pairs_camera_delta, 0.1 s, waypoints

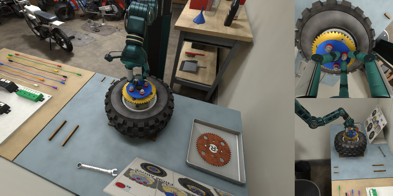R -50 -80 582, -1 64 77, 32 -73 61, 24, tips 0 -20 152, 18 10 152, -17 10 152. Base. Camera 615, 1 -64 -77

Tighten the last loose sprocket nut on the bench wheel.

position x=+0 y=+0 z=+0 rotation rx=+0.0 ry=+0.1 rz=+0.1 grip=-8 thumb thumb_x=+0 thumb_y=+5 thumb_z=+0 index index_x=-3 index_y=-2 index_z=+0 middle middle_x=+4 middle_y=-2 middle_z=+0 | base forward=+0 left=+0 turn_left=+0.0
